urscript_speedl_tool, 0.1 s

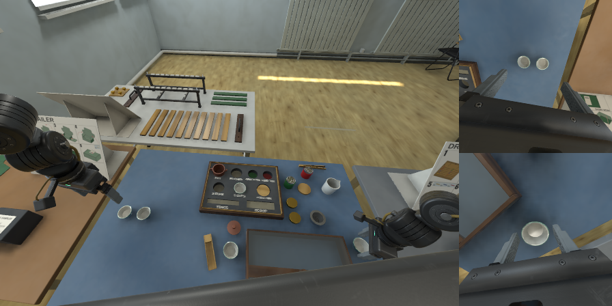R 473 657 132, 0 100 0, 47 0 88, 68. L -396 469 230, 0 100 0, -98 0 20, 110. Base. Camera 693, 0 76 65, 100 0 0

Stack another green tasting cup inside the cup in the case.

speedl(in_tool([0.004, -0.002, 0.004, 0.00, 0.00, 0.00]), a=5) # right
rq_move(141) # right
speedl(in_tool([0.000, 0.000, 0.000, 0.00, 0.00, 0.00]), a=5) # left
rq_move(0) # left
set_base([0.000, 0.000, 0.00])
